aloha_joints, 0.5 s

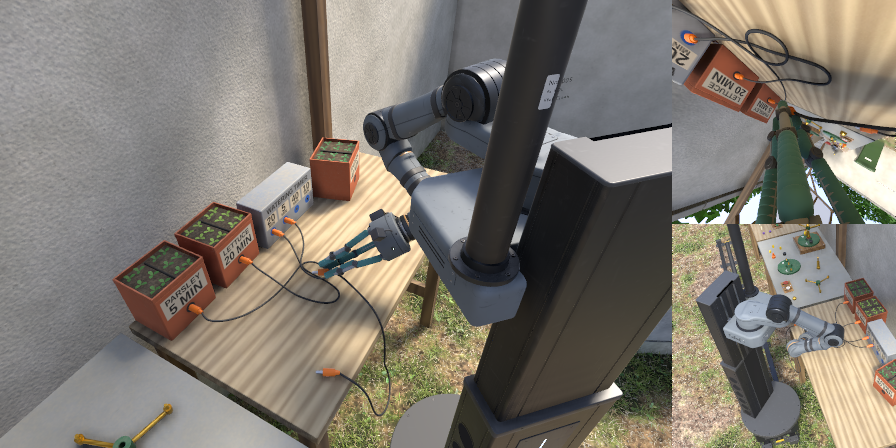R joints -13 -6 115 131 -10 -125 89, 292 312 891, 12 88 -46, -24 -42 -87, 18. Torso joints 930. Base. Camera -386 442 1590, 75 -17 -63, -26 -97 -4
[-0.230, -0.109, 2.010, 2.280, -0.170, -2.181, 1.549, 0.14, 0.930, 0.000, 0.000, 0.000]

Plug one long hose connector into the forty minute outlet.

[-0.076, -0.098, 1.846, 2.188, -0.213, -2.009, 1.790, 0.06, 0.929, 0.000, 0.000, 0.000]
